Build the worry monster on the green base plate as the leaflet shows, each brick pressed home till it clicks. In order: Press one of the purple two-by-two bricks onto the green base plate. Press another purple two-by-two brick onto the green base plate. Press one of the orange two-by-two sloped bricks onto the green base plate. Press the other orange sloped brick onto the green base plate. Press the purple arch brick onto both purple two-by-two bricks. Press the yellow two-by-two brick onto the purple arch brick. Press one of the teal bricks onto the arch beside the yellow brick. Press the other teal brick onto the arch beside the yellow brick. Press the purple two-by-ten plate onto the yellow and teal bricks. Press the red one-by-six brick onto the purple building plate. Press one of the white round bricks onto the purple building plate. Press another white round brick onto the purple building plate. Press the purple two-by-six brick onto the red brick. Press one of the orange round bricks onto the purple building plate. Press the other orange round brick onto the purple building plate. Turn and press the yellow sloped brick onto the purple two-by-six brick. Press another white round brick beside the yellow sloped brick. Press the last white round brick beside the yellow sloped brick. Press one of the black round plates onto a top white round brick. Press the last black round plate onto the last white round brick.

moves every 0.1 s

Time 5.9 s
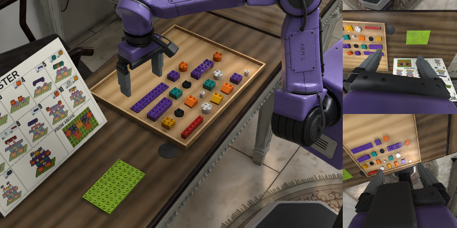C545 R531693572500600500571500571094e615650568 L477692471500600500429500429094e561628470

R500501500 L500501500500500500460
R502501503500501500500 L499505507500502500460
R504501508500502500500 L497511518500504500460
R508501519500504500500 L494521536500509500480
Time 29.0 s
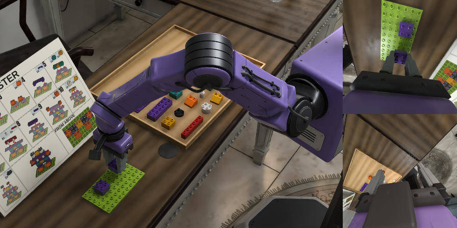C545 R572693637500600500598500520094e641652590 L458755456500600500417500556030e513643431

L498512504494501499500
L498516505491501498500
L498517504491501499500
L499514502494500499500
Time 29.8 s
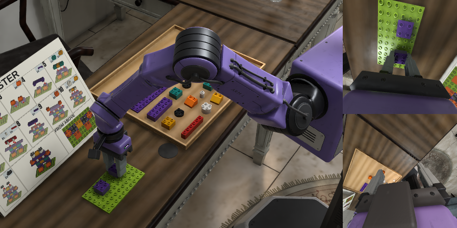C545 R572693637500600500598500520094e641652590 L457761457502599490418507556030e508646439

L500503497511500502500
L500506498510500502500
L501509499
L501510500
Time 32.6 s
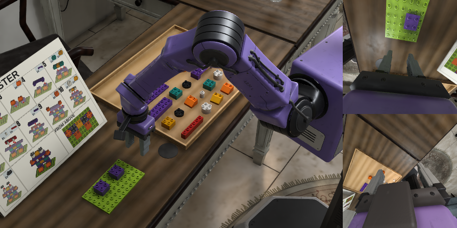C545 R572693637500600500598500520094e641652590 L471754471499600500418499557041e519636441

L557501558500502499500
L558501558
L557500558500502499500
L557500559
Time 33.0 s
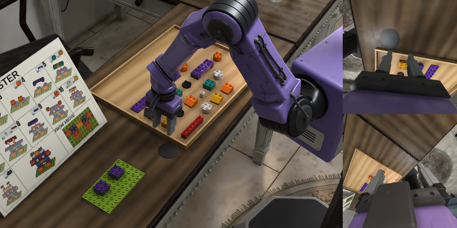C545 R572693637500600500598500520094e641652590 L492753493499600499419500559041e526632455

L557500559501502499500
L558500559501502499500
L558500558501502499500
L558499559
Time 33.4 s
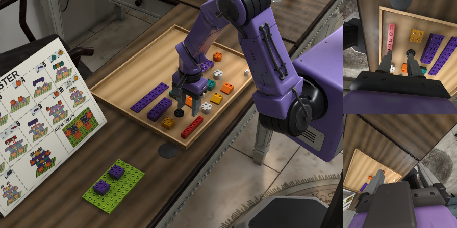C545 R572693637500600500598500520094e641652590 L509753509499600499420500561041e534631468

L557500559501502499500
L557500559
L555500557
L552501553501501499500
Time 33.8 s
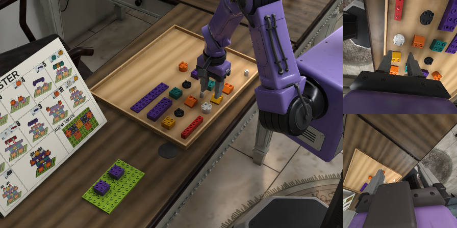C545 R572693637500600500598500520094e641652590 L530753531499600499422500562041e543633481

L543504544
L533508534
L519511521e503509514
L509512511e496507508
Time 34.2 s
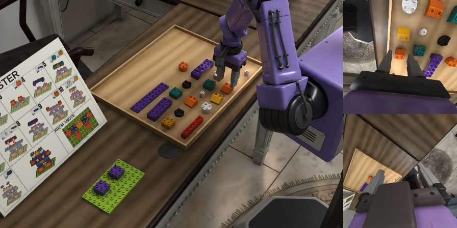C545 R572693637500600500598500520094e641652590 L542754543500600499422500562041e549637489

L502510503e493504503
L500507501e496502501
L500504500e498500500
Le500499499
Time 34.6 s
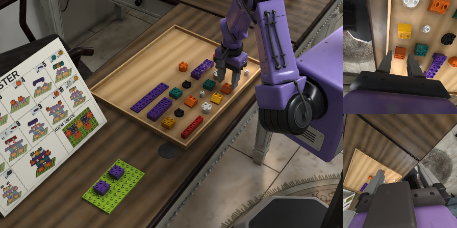C545 R572693637500600500598500520094e640652590 L542757544500600500422500562041e547638490

hold
hold
L500508500
L500514501500501500500
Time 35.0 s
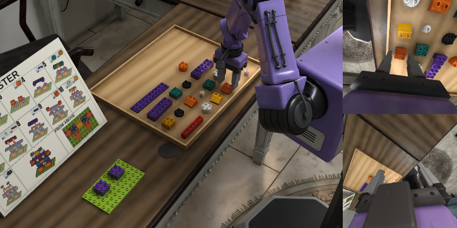C545 R572693637500600500598500520094e641652590 L542757544500600500422500563041e547638491

L500518501
L500516501
L500511500
L500506500500500501460
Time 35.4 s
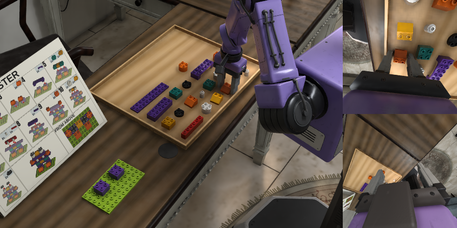C545 R572694637500600500598500520094e641652590 L542762544500600500422500563041e546641494

hold
hold
hold
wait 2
L500490500
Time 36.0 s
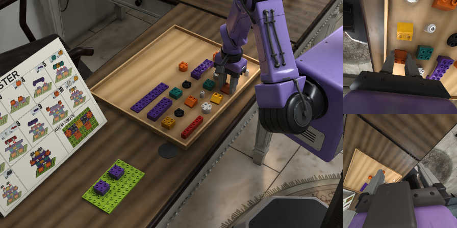C545 R572693637500600500598500520094e641652590 L542763544500600500423500563030e547641494

L498480497500499500500
L488471486500496500500
L476471470500492499500
L462479455500486499500
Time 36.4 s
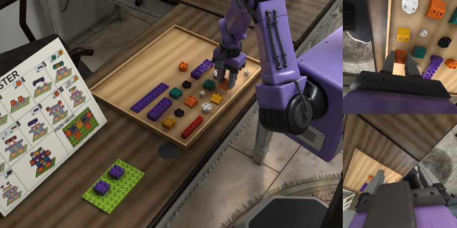C545 R572694637500600500598500520094e640652590 L540756542499600500421499561030e546636487

L454489444500481500500
L449497438500476500500
L448499436499473500500
L448500435499470500500
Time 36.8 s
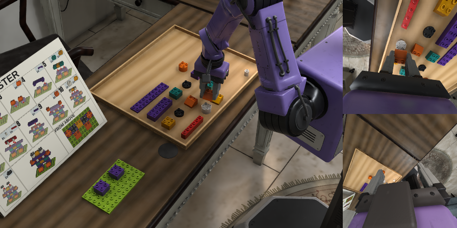C545 R572693637500600500598500520094e640652590 L523751522500600501408500539030e541630474

L447500435499468500500
L447501435499466501500
L447501435499465501500
L447501435499464501500
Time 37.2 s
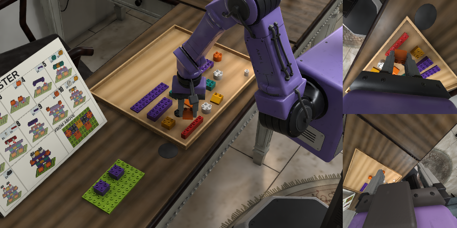C545 R572693637500600500598500520094e641652590 L506751500500600501400500503030e536628463

L447500435499463501500
L446500435499464501500
L446500435499464501500
L446500435499466500500
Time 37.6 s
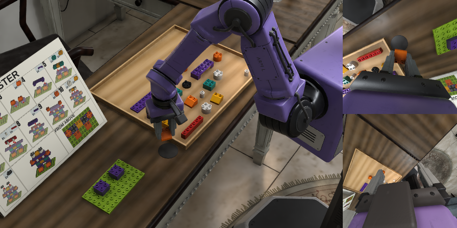C545 R572693637500600500598500520094e641652590 L489751479500600501407501463030e531629454

L446500434499467500500
L446500434499469501500
L446500434499471501500
L448500437499474501500
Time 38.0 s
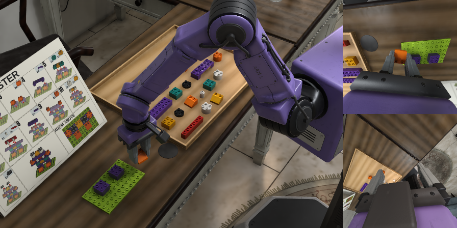C545 R572693637500600500598500520094e641652590 L471751458500600501426501432030e524632447

L451501441499478501500
L460504451499484501500
L469508462499489501500
L482511477
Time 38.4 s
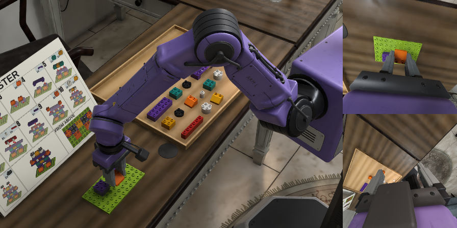C545 R572693636500600500598500520094e641652590 L458751441500600501442501419030e517638441

L491512489
L497510497
L499507500
hold
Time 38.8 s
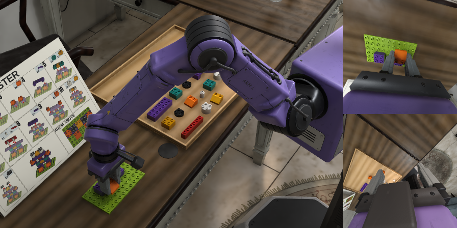C545 R572693637500600500598500520094e641652590 L455755439500600500444500417030e514640440

hold
hold
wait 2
L499507498503499500500
L498512497506499500500
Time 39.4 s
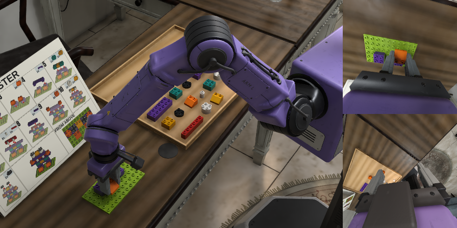C545 R572693637500600500598500520094e641652590 L455755439500600501444500417030e514641440

L498517496508499501500
L499517497509500502500
L500514498
L500511500
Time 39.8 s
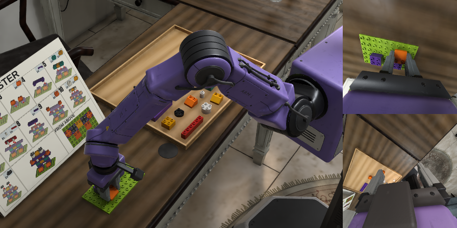C545 R572693636500600500598500520094e640652590 L455760437498600510445507417030e512644432

L500506503
L499504504499500500500
L499502504494500499500
L499503503489500498500
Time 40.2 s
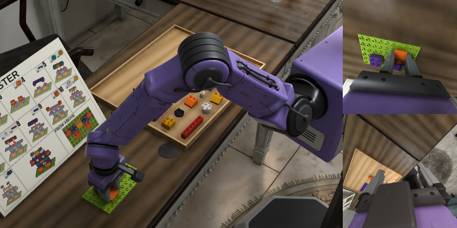C545 R572693637500600500598500520094e641652590 L454762438498600509445506417030e511645433

L500506502490500498500
L500508502
L500510500498500499500
L500511500
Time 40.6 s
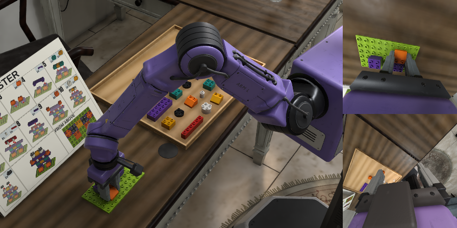C545 R573694637500600500598500520094e640652590 L454762439500600499444499417030e509645441

hold
hold
hold
hold
L501505500
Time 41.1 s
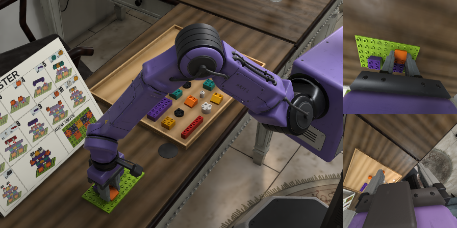C545 R573693637500600500598500520094e641652590 L454763439500600500444500417030e509645441

L501503500
L501502500
L501502500500500500511
hold
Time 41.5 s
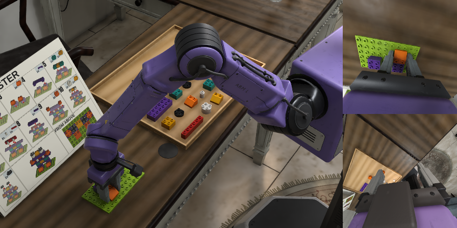C545 R572693637500600500598500520094e641652590 L454763439500600500444500417041e509645441

hold
L500501500
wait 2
L500491501
L503482504500501500500
L511475517500506500500
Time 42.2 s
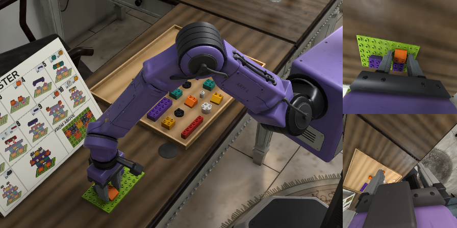C545 R572693637500600500598500520094e641652590 L454761439500600500444500417041e510644441

L523477533500512500500
L532484550500521500500
L539492560500527500500
L542497565500534499500
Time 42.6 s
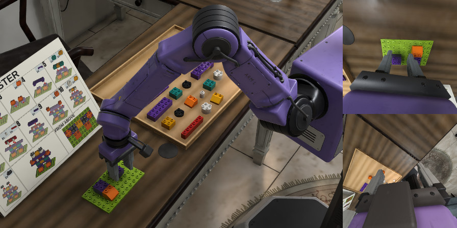C545 R572693637500600500598500520094e641652590 L463754453500600500429500429041e518637446

L543499566500537499500
L543499566500541499500
L544500567500543500500
L544500567500545500500
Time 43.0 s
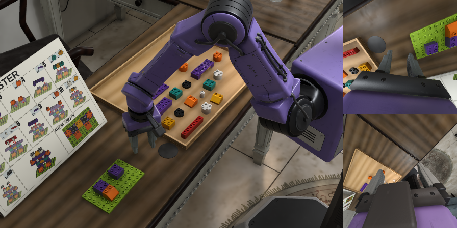C545 R572693637500600500598500520094e640652590 L477753475500600499406500467041e524633453

L544500567501545499500
L544500567501545499500
L543499567501544499500
L543499567501542499500
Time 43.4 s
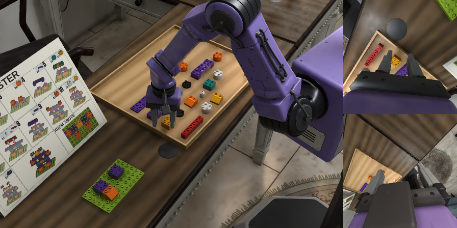C545 R572693637500600500598500520094e641652590 L492753497500600499402500518041e527632460

L543499567501539499500
L542500565501533499500
L539501561501528500500
L532504550501520500500
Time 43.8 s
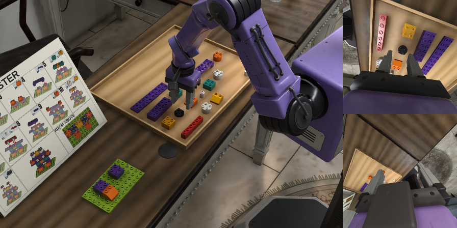C545 R572693637500600500598500520094e641652590 L504752516500600499415500552041e528634469

L524508537501514499500
L514511522501508499500
L506512511
L501510504
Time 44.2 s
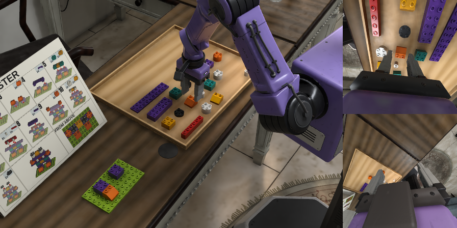C545 R572693637500600500598500520094e641652590 L512755528500600499424500566041e529637476

L500507501
hold
L500503500
hold
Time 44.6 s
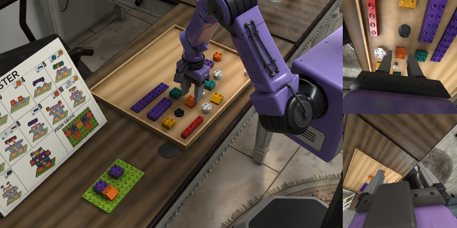C545 R572693637500600500598500520094e641652590 L512757528500600500424500566041e528638477

hold
hold
L499507500
L499514500
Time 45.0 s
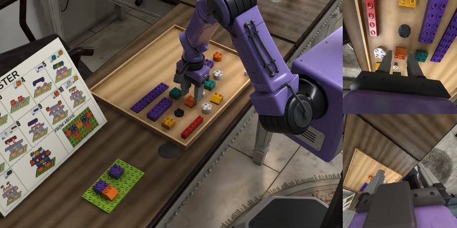C545 R572693637500600500598500520094e641652590 L512757528500600500424500566041e528638477

L499518501
L499516501
L499510501
L500506500500500500460
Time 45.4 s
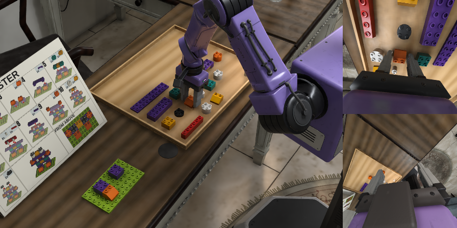C545 R572694637500600500598500520094e641652590 L511762528500600500424500565041e527641481

hold
hold
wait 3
L500491499
L498480497500499500500
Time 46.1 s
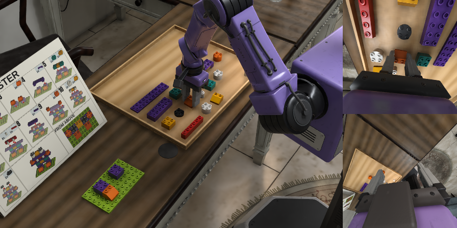C545 R572694637500600500598500520094e641652590 L511762528500600500424500566030e527641481

L490471485500494500500
L481471469500486500500
L470479451500476500500
L463488440500467500500
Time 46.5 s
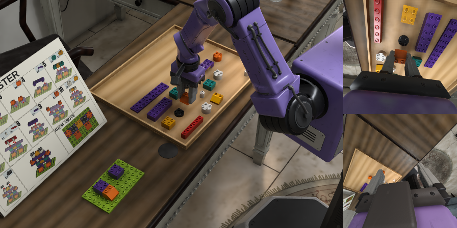C545 R572693637500600500598500520094e640652590 L506752520500600501417500555030e528634470

L460496434499460500500e505487469
L459499433499455500500e506490475
L460500434499452500500
L461500436499451500500
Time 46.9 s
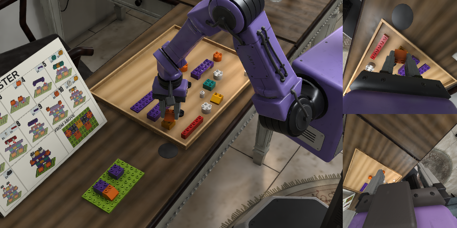C545 R572693637500600500598500520094e640652590 L495751501500600501402500517030e529631460

L461500436499451500500
L460500436499451501500
L459500434499451501500
L458500433499453501500
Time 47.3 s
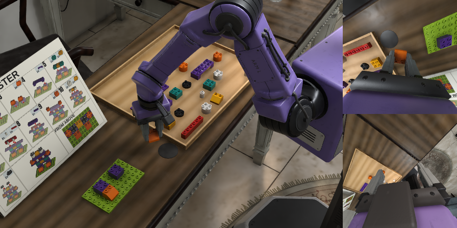C545 R572693637500600500598500520094e641652590 L480751478500600501410500456030e527631455

L459500434499458500500
L461501437499464500500
L468504448499473500500
L475508460499481501500
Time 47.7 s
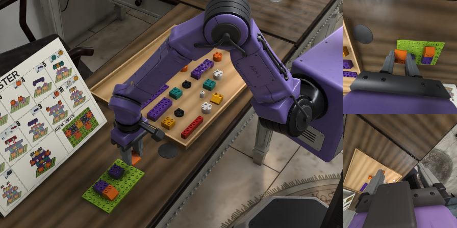C545 R572693636500600500598500520094e641652590 L468751457501600501437501422030e522634449

L485511476
L493513488
L498511497
hold
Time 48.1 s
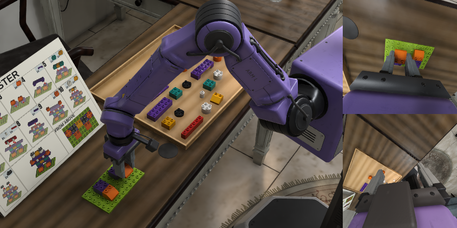C545 R572693637500600500598500520094e641652590 L464754451500600500444500417030e518636448

L500504500
hold
hold
hold
hold
